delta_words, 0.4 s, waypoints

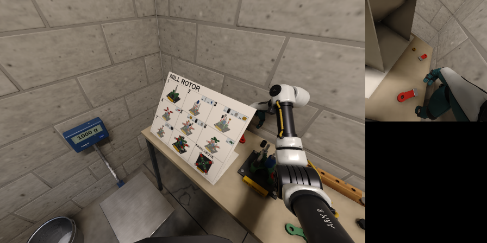R 347 491 535, 1 100 1, -59 0 81, 62, tips 15 8 124, 24 85 125, 6 85 125, -9 40 66, -21 39 59. Base. Camera 622, 0 67 74, 100 0 0

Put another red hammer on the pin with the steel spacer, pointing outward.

R right 1 up 2 near 3 tipaway 0 close 1t500500500i500500500r500500500l500500500 B516497526
